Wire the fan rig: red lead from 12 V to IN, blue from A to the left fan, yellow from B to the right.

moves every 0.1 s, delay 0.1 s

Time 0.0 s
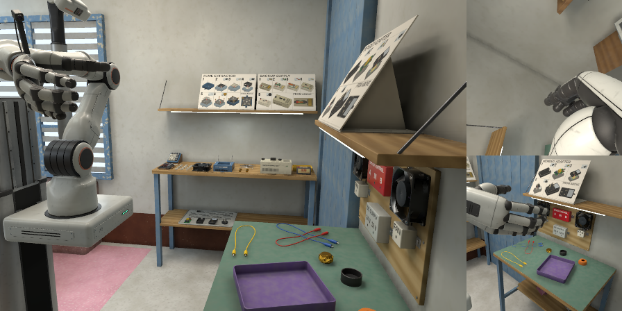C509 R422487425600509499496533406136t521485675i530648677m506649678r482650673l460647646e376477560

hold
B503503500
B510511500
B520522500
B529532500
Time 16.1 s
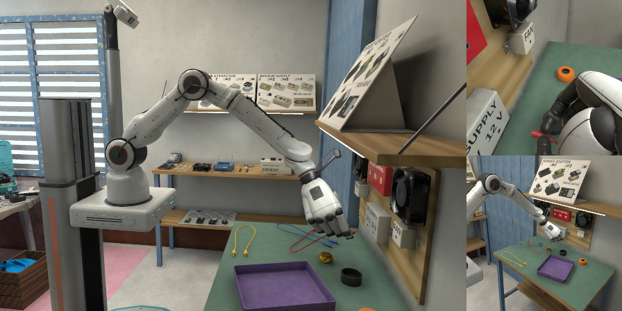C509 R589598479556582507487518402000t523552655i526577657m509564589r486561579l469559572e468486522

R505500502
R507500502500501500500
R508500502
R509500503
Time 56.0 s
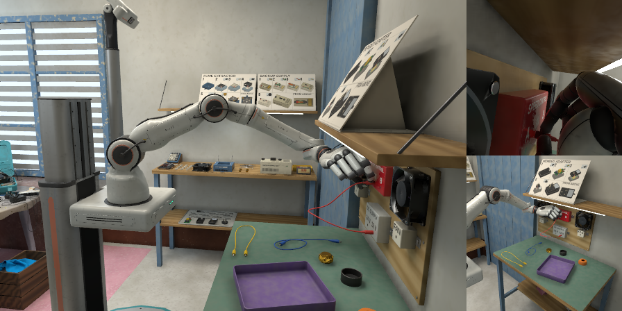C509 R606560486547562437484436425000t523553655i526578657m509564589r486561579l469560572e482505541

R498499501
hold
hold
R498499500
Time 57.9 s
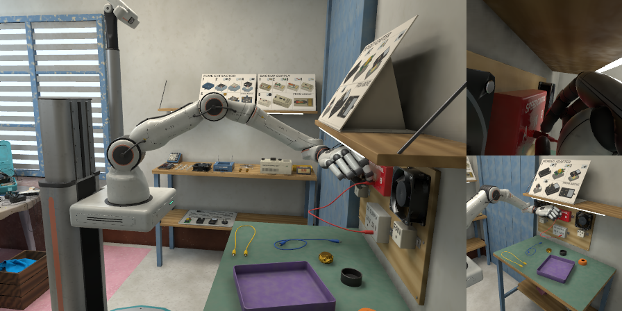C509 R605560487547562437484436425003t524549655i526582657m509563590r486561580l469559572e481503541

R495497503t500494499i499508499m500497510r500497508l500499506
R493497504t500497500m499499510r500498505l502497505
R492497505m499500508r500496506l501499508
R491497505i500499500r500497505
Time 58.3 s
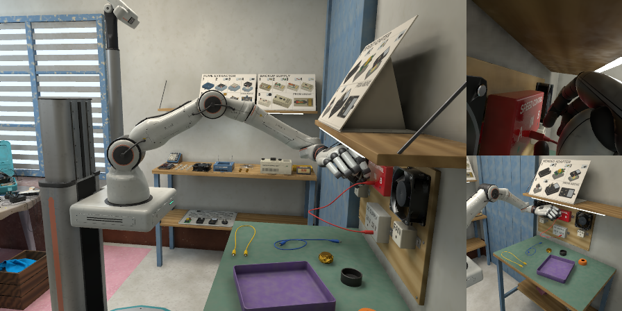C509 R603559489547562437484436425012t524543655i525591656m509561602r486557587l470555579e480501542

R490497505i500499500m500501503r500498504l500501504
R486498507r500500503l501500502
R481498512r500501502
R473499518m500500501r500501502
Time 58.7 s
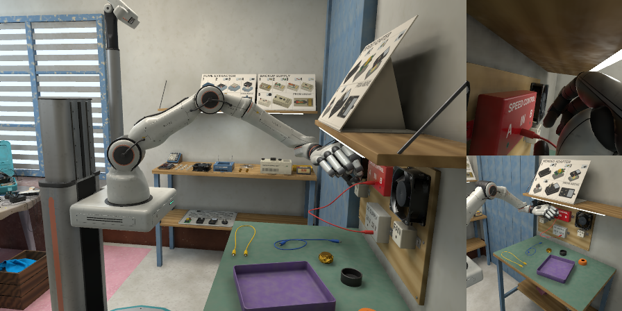C509 R597559493547562437484436425012t524543655i525590657m509562605r486556592l470555584e476496544

R468501522501501500500r500501502
R470509528506502500500
R478519531512502500500r500501501
R490529531516502499500
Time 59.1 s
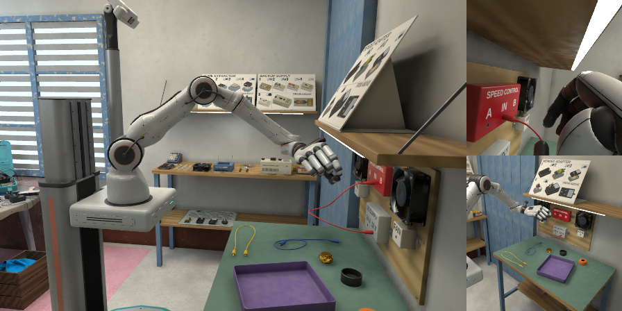C509 R585563506547567442482443420011t524543655i525590657m509562605r486557594l470555584e470489548

R498537529520503499500
R503540524522503500500
R504541520522503500500
R504543519523503499500
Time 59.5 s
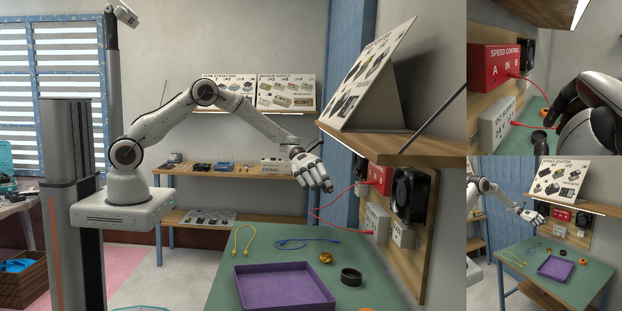C509 R586582518546580462477469408011t524543655i525590657m509562605r486557594l470555584e472492551

R504544518523503499500
R503544516522503499500
R503541515520503499500
R502536513517502500500
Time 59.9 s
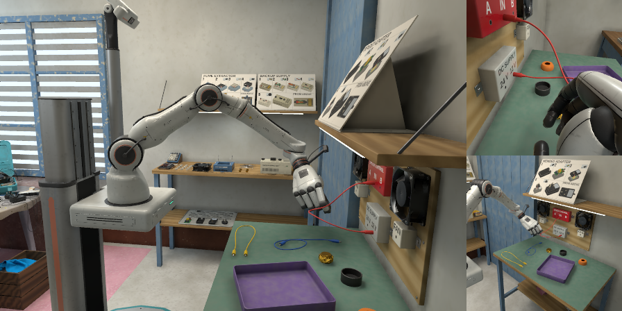C509 R588602527547587485470499405011t524543655i525590657m509562605r486557594l470555584e476497550

R502530511514502500500
R501522507510501499500
R500514504507500499500
R499507501504500500500
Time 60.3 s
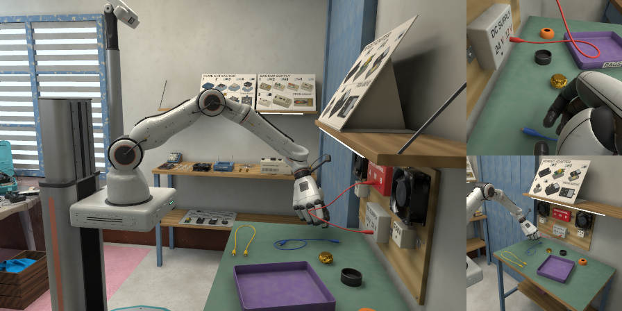C509 R589613532548588497468514406011t524543655i525590657m509562605r486557594l470555584e478500549

hold
hold
hold
R501501496
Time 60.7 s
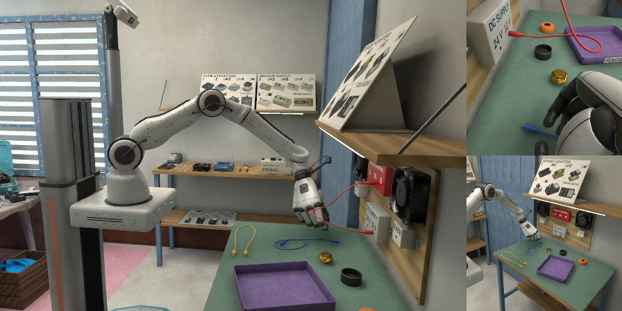C509 R589614532548588498468515407011t524543655i525590657m509562605r486557594l470555584e478500548

R504504492
R506507489
R507508487501499500500
R507511486501498500500
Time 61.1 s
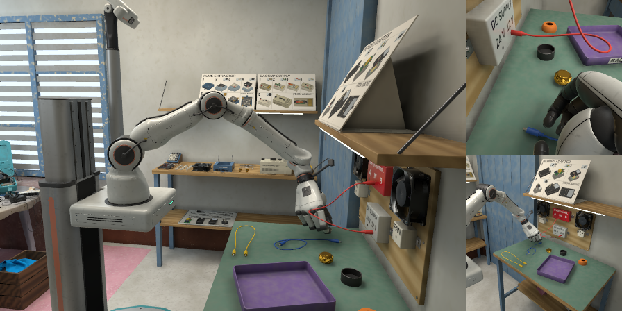C509 R591617528547588499468515406011t524543655i525590657m509562605r486557594l470555584e480503547

R507513486500498500500
R505514491
R501513495
R500509498
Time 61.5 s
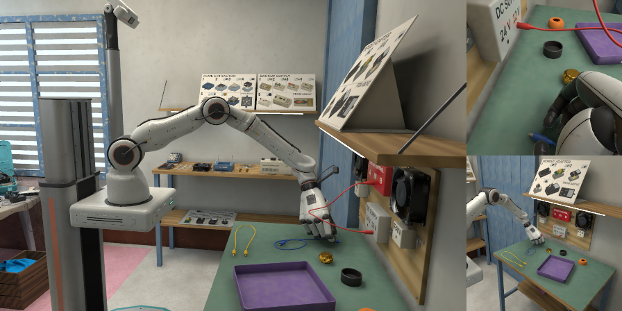C509 R594623524547588499470515406011t524543655i525590657m509562605r486557594l470555584e483508545

R499506499
R499505499
R499504500
R499502500
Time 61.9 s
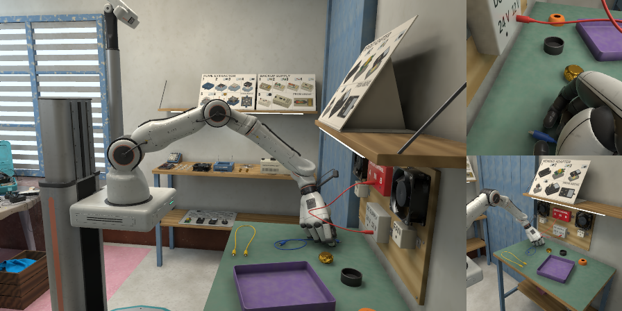C509 R594626524547588499470515406011t524543655i525590656m509562605r486557594l470555584e484510545

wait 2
Rt500505500i500496501
hold
Ri500495500
Rt500503500i500495500
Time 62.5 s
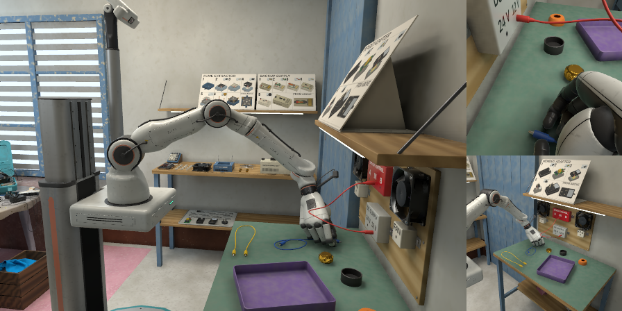C509 R594626524547588499470515406005t524547655i525587657m509562605r486557594l470555584e484510545

Ri500495500
Rt500503500i500495500
Rt500503500i500495500
Rt500504500i500495500
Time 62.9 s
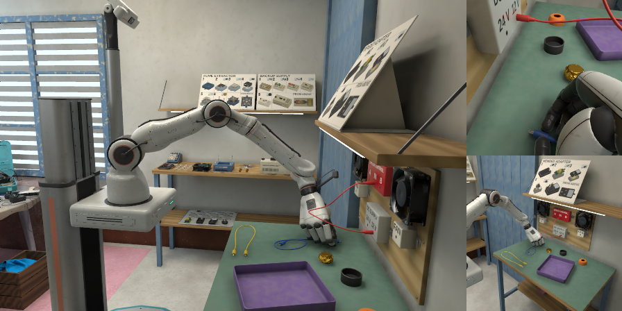C509 R594626524547588499470515406000t524550655i526581657m509562605r486557594l470555584e484510545

Rt500504500i500495500
Rt500500499i500500499
Rt501503498i501497498m500500499r500500498l500500499
R499500499t501504498i501495498m500500497r500500497l500501498
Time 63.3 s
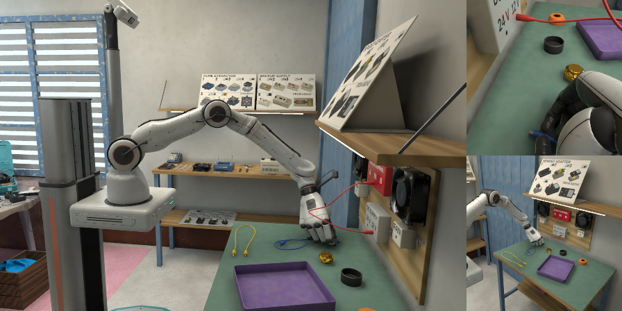C509 R594626524547588499470515406000t524552655i526579657m509562605r486557594l470555584e484510545

hold
Rt500505498m500500497r500501498l501500498
Rm500500497r500501498l501500498
R499500500t501506497i501495497r500501497l500500498
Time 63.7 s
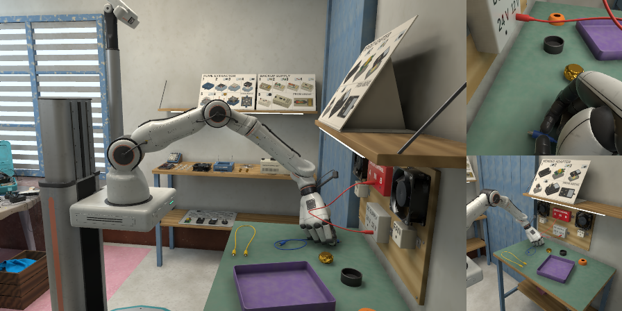C509 R594626524547588499470515406000t524552655i526578657m509562602r486557591l470556582e484510545

Rt501507497i501494497m500500498
Rt501508497m500500498l500500499
Ri501493496r500500499
R499501499t501509496i501492496l501501499
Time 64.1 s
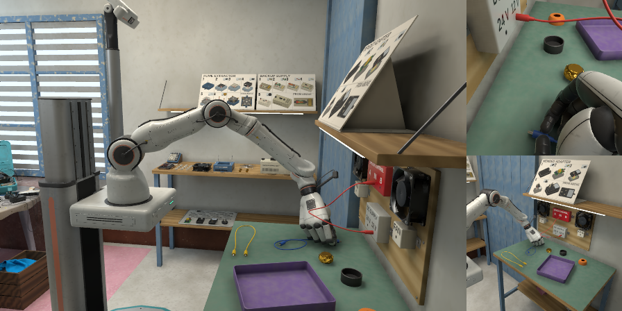C509 R594626524547588499470515406000t525552655i526578657m509562599r486558588l470556580e484510545

hold
Rt501510495i502491495m500500499r499501499l500500499
hold
hold
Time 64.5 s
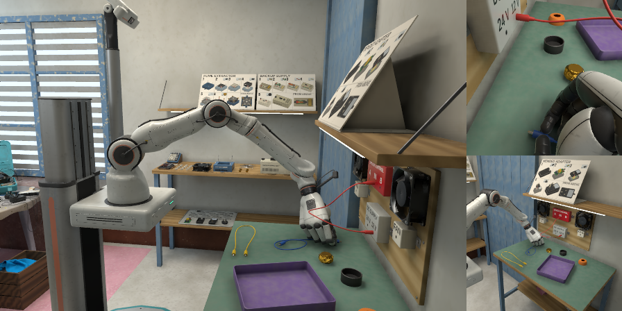C509 R594626524547588499470515406000t525552655i527578657m509562598r486558587l469557579e484510545

R500497499t501512495i502490495m500500498r500500498l501501499
R500493499t501512494i502489494l501501498
R499488499t501513494i502488493
R499484500m500501497r500501497l500501498
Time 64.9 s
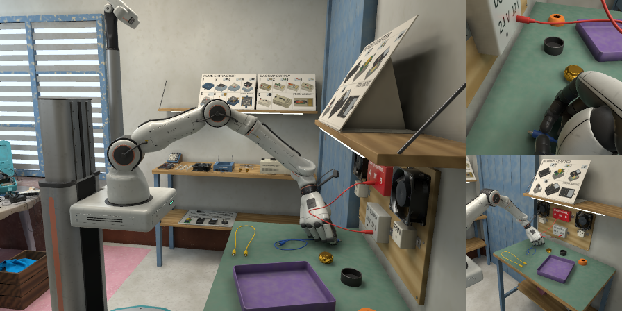C509 R594624524547588499470515406000t525553655i527578657m509562596r486559585l470557577e483509545

R499480500t501511495i501489494m500501496r500501496l500501497
R499479499m500500496l500501497
R499482499m500501496r500501497l500501497
R499486499
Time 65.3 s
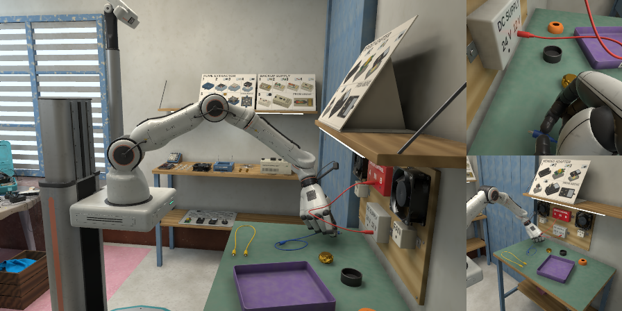C509 R594616524547588499470515406000t524553655i526578657m509563591r486560581l469559574e481504544

R500492500r499502498
hold
hold
R499499499
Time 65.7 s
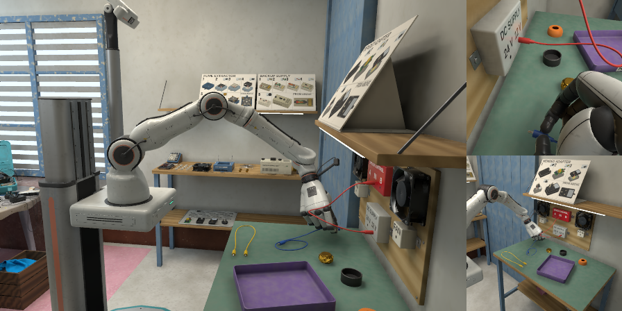C509 R594614524547588499470515406000t524553655i526578657m509564590r485561580l468559573e481503544

R499497499
R499489501499499500500
R500479504496498500500
R501468507494498500500t501512494i502488493
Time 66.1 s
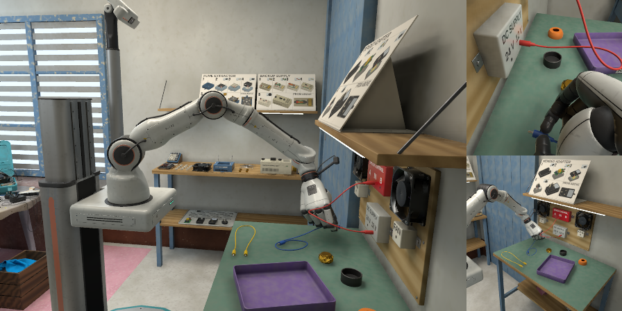C509 R594610525547588498472513405000t524553655i526578657m509564589r485561580l468559573e479501545

R502461508492497500500t502514493i503486492
R502454511490496499500t502516492i503484490
R502453513488496499500t503519490i504482488
R505457518484496500500t502521489i503480487
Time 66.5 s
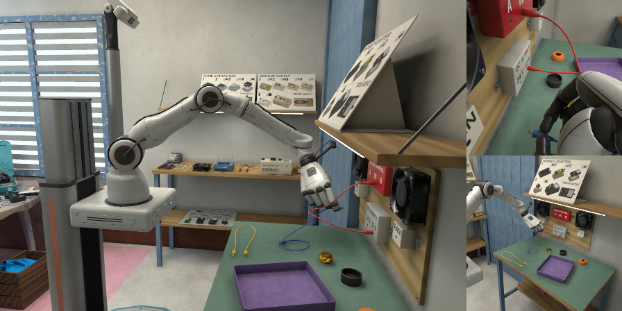C509 R595591529548587488477499403000t525553655i528578657m509564589r485561580l468559573e475496549

R507466522481495500500t503522488i503478486
R507483522482495500500t503523487i504478485
R507496518484496499500
R505502513488497499500
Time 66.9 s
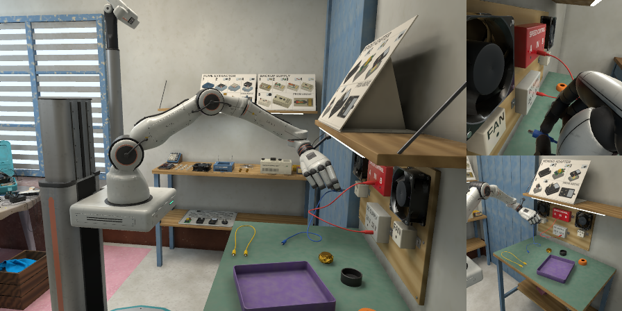C509 R599581537549582470485474405000t524553655i526578657m509564589r485561580l468559573e477502558

R503501509491497499500
R501500504t503521488i504479486m500500499
R499500501499500499500t503519490i504481488r500500499l501500499
Rt502514493i503485491m500501498r500501498l500501498
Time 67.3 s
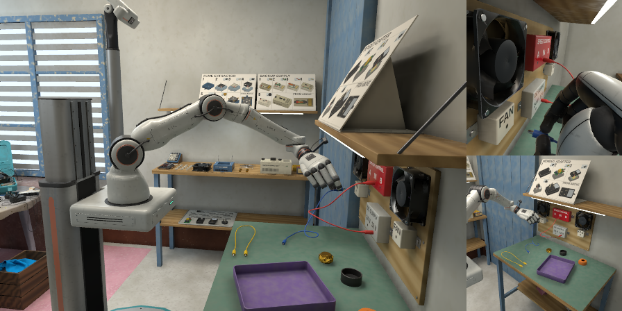C509 R600582539550579464487467407000t524553655i526578657m509564589r485561580l469559572e478505560

Rt501510495i502489494
hold
Ri500489493m500500501l501499501
hold
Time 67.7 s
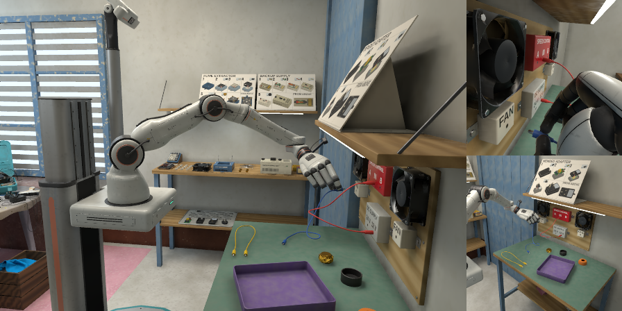C509 R600582539550579464486467407000t524552655i526578657m509565588r485562578l468560571e478505560

hold
Ri501489493r500500501
hold
hold
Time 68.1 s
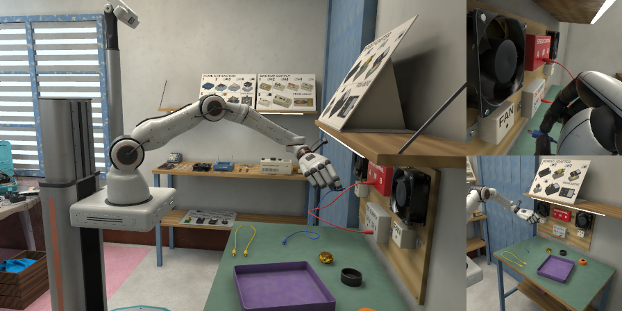C509 R600582539550579464486467407000t524552655i526578657m509565588r486562579l468559572e478505560

hold
hold
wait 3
R502499498
R505500497
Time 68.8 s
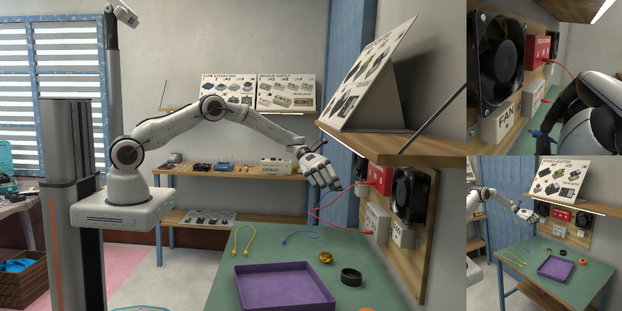C509 R600582539550579464486467407000t524552655i526578657m509565588r486562579l468559572e478506560

R507501497
R508500497499499500500
R509499497
R509499497t502511495
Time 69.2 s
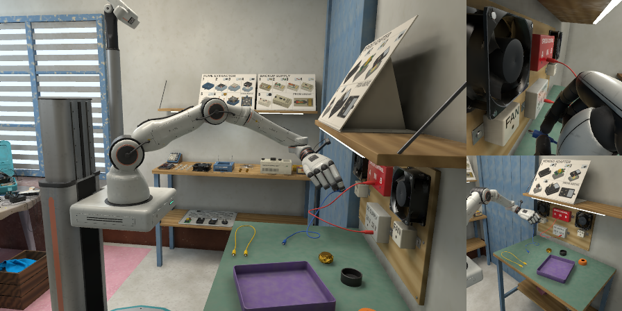C509 R604583538550579464487466407000t524552655i526578657m509565588r486562579l468559572e480510560

R509500497
R508500498500499500500
R506499498
R505498498
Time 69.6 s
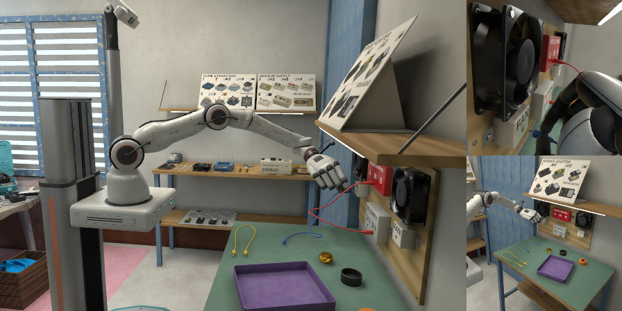C509 R608583538550579464488465407000t524552655i526578657m509565588r486562579l468559572e482515560

R504498499
R503499499
R502499499500500499500
R501498499t502512495i503488493
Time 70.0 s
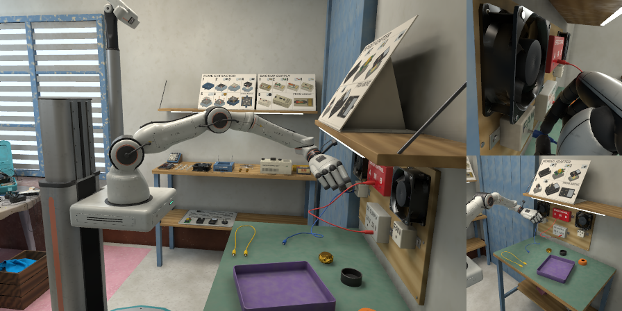C509 R610583537550579464488465407000t524552655i526578657m509565588r486562579l468559572e483517559

R501497500t502514493i503486491
R501495500t502516492i503484490
R500494501t503518491i503482488
R500494501t503520489i503479486
